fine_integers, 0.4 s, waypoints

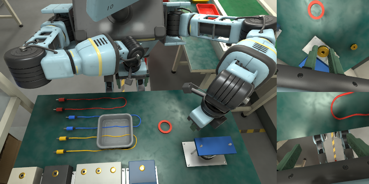R 305 33 47, 0 1 -100, 0 -100 -1, 110. L 558 228 139, 1 -1 -100, -46 89 -1, 25. Base. Camera 739 -3 644, -55 8 -83, 11 99 2
30468,3335,4741,-31344,28,60,11000,55840,22814,13870,-7387,30495,-115,2548,0,0,0

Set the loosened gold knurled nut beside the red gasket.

30482,3331,4748,-31345,29,52,11000,52495,22933,9748,6387,30723,-137,29,-3,0,0
